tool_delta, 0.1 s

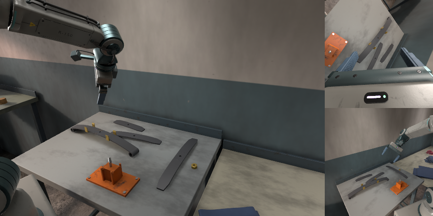R -241 239 732, -38 80 46, -20 -56 80, 110. Base. Camera 575, -1 41 91, 100 3 0

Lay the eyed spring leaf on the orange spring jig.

R483507532503502522500 B500500500
